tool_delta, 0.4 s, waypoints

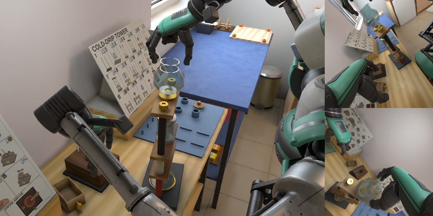R 35 309 700, 2 99 17, -99 -1 17, 66, tips 15 6 124, 24 87 125, 6 86 125, -10 42 59, -22 41 53. L -117 466 494, 0 100 0, -20 0 -98, 50, tips 15 -2 124, 15 -91 125, 6 -43 75, -10 -40 66, -22 -39 59. Base. Camera 1565, 2 55 83, 100 -4 0

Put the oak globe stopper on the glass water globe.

R496475476500500500503t500499500i500502500m500502500r500498506l501498505 L500500500500500500499t500500500i500499500m500500499r500500500l500500500 B500500500
